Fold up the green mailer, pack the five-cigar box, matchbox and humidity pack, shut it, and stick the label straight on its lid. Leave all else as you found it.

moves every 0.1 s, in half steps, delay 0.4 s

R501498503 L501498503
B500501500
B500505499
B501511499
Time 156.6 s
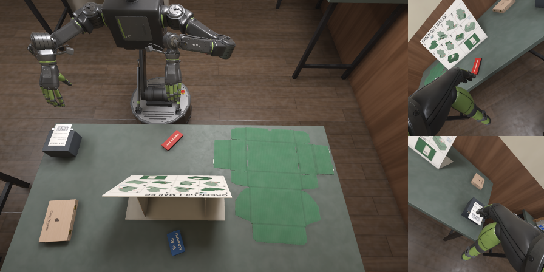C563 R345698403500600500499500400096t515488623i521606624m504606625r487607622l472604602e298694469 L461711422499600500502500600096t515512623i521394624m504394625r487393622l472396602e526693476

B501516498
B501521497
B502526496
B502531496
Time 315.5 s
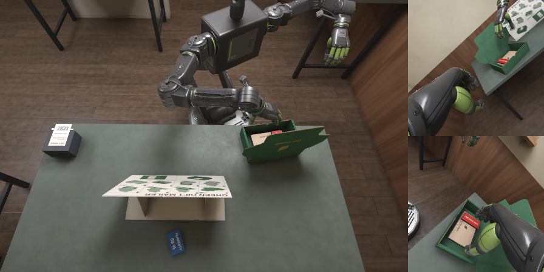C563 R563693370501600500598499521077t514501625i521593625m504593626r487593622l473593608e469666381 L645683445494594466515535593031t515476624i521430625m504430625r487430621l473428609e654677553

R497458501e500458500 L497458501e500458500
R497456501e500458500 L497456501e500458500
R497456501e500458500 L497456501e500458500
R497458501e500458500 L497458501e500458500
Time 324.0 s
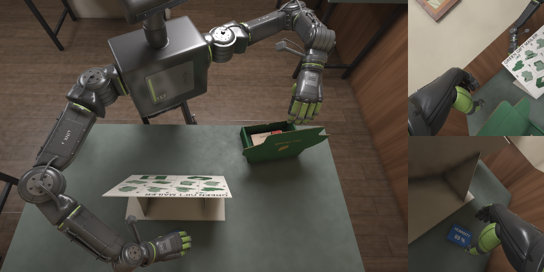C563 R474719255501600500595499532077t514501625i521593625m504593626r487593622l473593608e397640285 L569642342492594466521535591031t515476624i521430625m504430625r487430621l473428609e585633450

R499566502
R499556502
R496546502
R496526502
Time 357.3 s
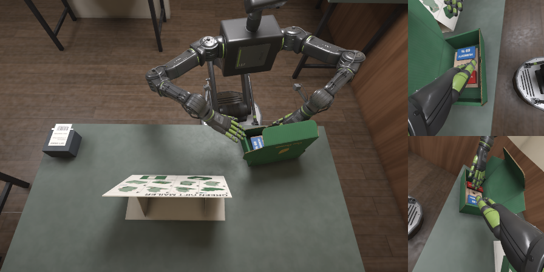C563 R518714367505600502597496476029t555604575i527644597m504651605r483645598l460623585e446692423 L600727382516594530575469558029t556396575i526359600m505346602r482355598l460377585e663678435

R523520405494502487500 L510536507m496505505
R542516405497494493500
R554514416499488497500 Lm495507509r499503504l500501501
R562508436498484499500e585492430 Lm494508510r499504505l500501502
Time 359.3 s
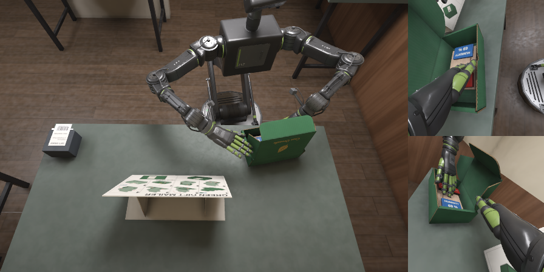C563 R534721353531594484584465458028t555604575i523642598m504650606r483645598l460623585e446696422 L599734382512596524576476560029t556396575i526359600m505344599r481356598l460378585e666682436

R465502481501474503500i498499501m505505494e499518502 L498502499m492516515
R433500467499462502500m505505493e504530498 L497480498516498487500m492515514r502503504
R415492455500466500500i497499501e508520491 L516460506510500492500m493514513r501501502
R413482447500476500500m501503496 L540444519501500498500m496511509r499496496e522476524
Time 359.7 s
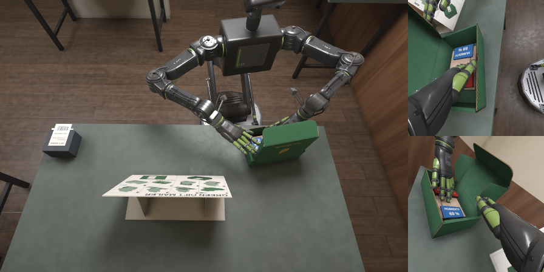C563 R540721356530594481579465449028t555604575i530645595m499649607r483645598l460623585e447695422 L599734382512596524576476560029t556396575i526359600m504345600r482357599l460377585e666682436

R436472445502484501500 L563432535493502507500m503498498r499495495e551478553
R467460444504490498500 L580428542487504513500m507488490
R509454439509498497500 L592446542483502515500m507488489
R537450438512504496500 L598458537480502516500m504493492
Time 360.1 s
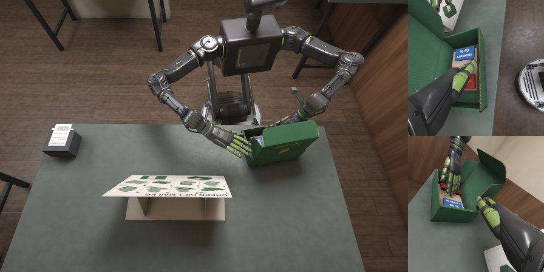C563 R528721350532594488588465466029t555604575i527643597m505651605r483645598l460623585e447699421 L600729381514595528576472559023t556396575i526359600m497357612r484360603l460377585e665679435

R531468461 L604474531477502516500m502497497
R511490488503502502500 L606486525475500519500
L594490510477498520500m500497496e535526584
L578492487479496520500m500498497
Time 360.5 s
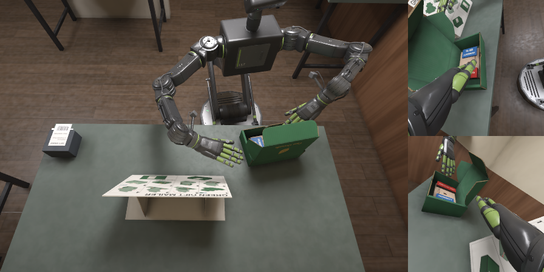C563 R520714337535593495589465472028t555604575i526643597m505650606r483645598l460623585e457696412 L615716389507598518579484560027t556396575i526359600m503349605r483355598l460377585e678678451

L557494458483494518500m500500499
R500498500 L537496433488494518500m500501500
L517494410491492518500m500501501
L504494397493490517500
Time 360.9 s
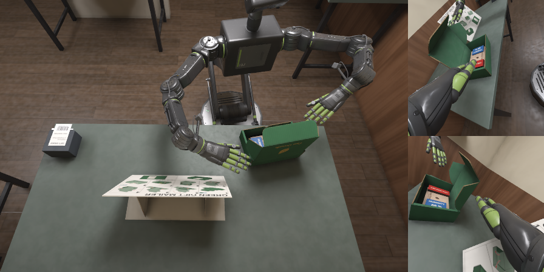C563 R525710332535594498589466469028t555604575i526643597m505650606r483645598l460623585e465693407 L637712393493600499579506560028t556396575i526359600m505346602r483355598l460377585e689685472

L496494391495490518500
L496494401493490517500e463502422
L496496442
hold
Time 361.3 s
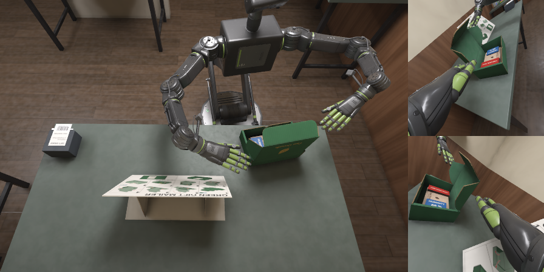C563 R525710332535594498589466469028t555604575i526643597m505650606r483645598l460623585e465693407 L646711379479597488574524563028t556396575i526359600m504347602r483355598l460377585e689688469

hold
L499496504500498500500
hold
L499498502500500500500
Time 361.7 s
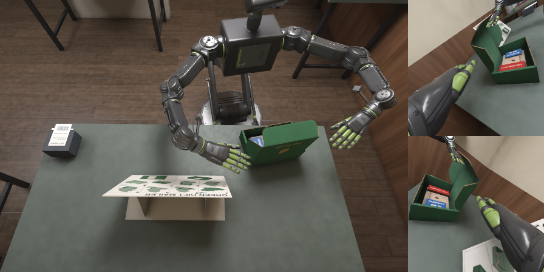C563 R525710332535594498589466469028t555604575i526643597m505650606r483645598l460623585e464693407 L646710359469594483567534566028t556396575i526359600m504347602r483355598l460377585e682688454

R506498502 L493498500500502500500
R531498504503496499500 L469498489503506502500
R556500506507494500500 L445498478506508502500
R565502507509494501500 L436500474508510503500
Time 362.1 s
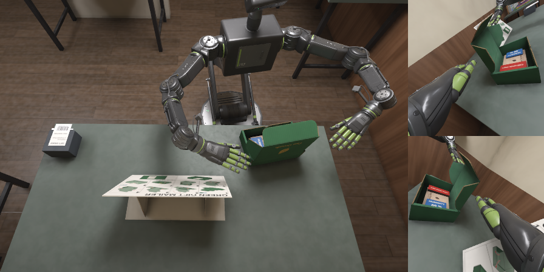C563 R525710332535594498589466469028t555604575i526643597m505650606r483645598l460623585e464693407 L646710359469594483566534567028t556396575i526359600m504347602r483355598l460377585e682689455

R558500510507494500500 L440500479508510503500
R546498514504494501500 L447498489
R535498516500494500500 L456498497500506500500
R523506520495492497500t499501499 L465502506494508501500e494502494
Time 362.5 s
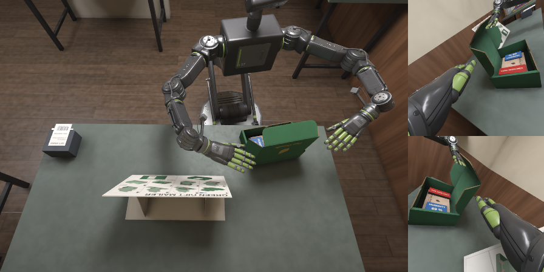C563 R531710333535594501590467470028t555604575i526643597m505650606r483645598l460623585e468693405 L639710357468594486569533565028t556396575i526359600m504347602r483355598l460377585e679688450

R516516523489490495500 L473512511490510501500t500500499e504506505
R507526522482484495500 L482524517484514499500
R503532524476480496500 L486534522476520496500
R501536524472482496500 L490538522471520493500t499500500
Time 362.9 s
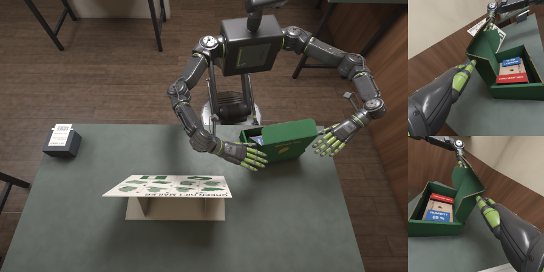C563 R541710335534594506591468473028t555604575i526643597m505650606r483645598l460623585e473693402 L628711353466594492572532562028t555396575i526359600m504347602r483355598l460377585e674688443

R498536525467486495500t501499501 L491538525470516492500t500500501i502498497
R497536527466494494500i501500500 L491540528465508491500i502498497
R497536527463498494500e449530540 L493542529461504491500i503498496
R496538524465500496500 L494544527463502490500i503497496
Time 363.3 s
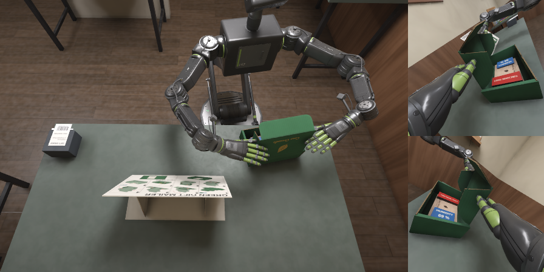C563 R544717340539592497592461490027t554605574i526643597m505650606r483645598l460623585e467701406 L623716356465592482579539547028t556396574i525359600m504347602r483355598l460377585e677694446

R494532516474502495500 L496542521470500492500i503498496e519522537
R482508498497502498500 L496526509483500493500i503498496
R471486483519506503500 L498512503i504499497
R478474476545518508500 L499506502499500497500i504500497
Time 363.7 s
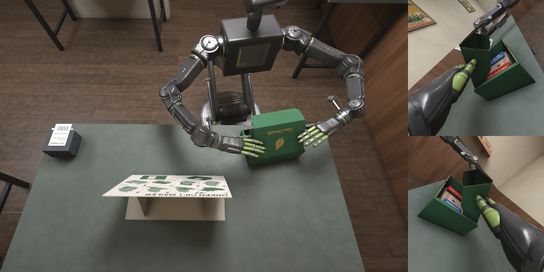C563 R543723344544587478590456505028t556604574i527644596m505650606r483645598l460623585e459707412 L622723360468587463583545533029t557396574i525358599m504347602r483355598l460377585e682700454

R498476482560528514500 L499504502i503500497
R519482493562538522500 Li503499496
R535486504557542531500 Lt498499500i502500497
R545490511553542533500 Lt498499500
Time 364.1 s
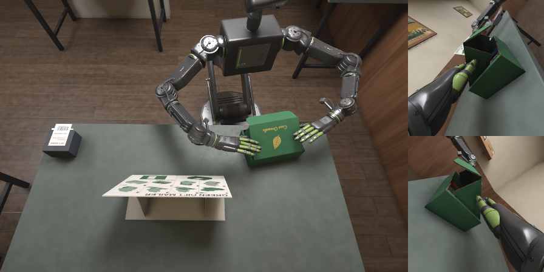C563 R539726343543587476590456501028t556604575i527644596m505650606r483645598l460623585e458706413 L622728362471582451585546526031t558397575i526355595m504347602r483355598l460377585e684703459

R550494514547538531500e558446467 Li501501501e500500500
R554502519538526523500e559458470 Lt500500501i501501502
R557506523529514514500 Li501501503
R551514524520506506500 Lt499500501i500502504
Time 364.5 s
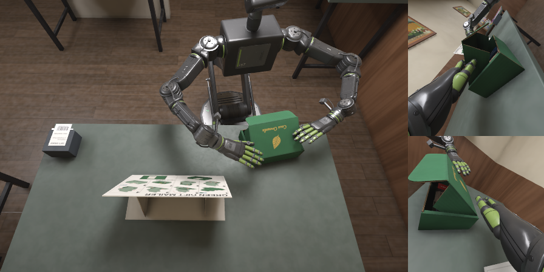C563 R542723343526596505591477465028t556604575i527644597m505650606r483645598l460623585e464698407 L622728362471582451585546526031t557396574i528354591m504347602r483355598l460377585e684703459

R541518525513500502500 L504498501t498500501
R523522527 L528488502504500498500i500502504
R509522526502500501500 L548478508508498498500i500502504
R502512516 L547468527515498496500i500502503
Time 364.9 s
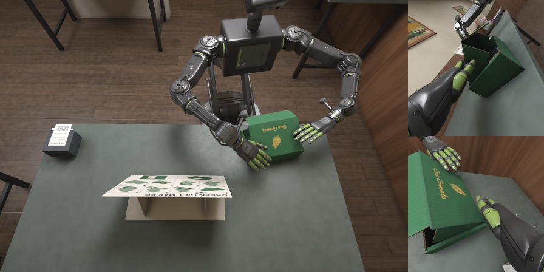C563 R553724348511595530583507445028t556604575i527644597m505650606r483645598l460623585e477689401 L622728362471582451585546526031t556396574i528354592m504347602r483355598l460377585e684703459

Rt499501500 L534462549521498490500t501500499i501502503
Ri500499501 L514454572526496483500i500501501
Rt501500500 L502452590531496480500
L498450597533496479500i499500500
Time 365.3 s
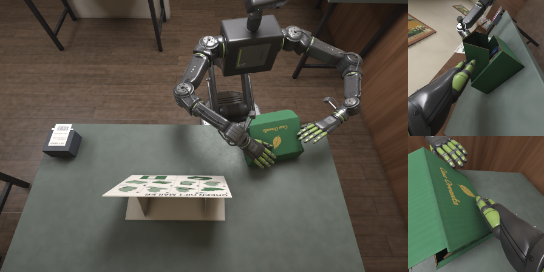C563 R559729353510593535583512445028t555604575i527644596m505650606r483645598l460623585e479691400 L627726363471584454585545528030t554396575i527355594m504347602r483355598l460377585e685702461

R499500502 L496450596533496479500e506456523
Rt502499501i501499502 L488452593532496481500e504460519
L475458584528496483500e498466506
Rt502498501 L456466569523498487500e494472491
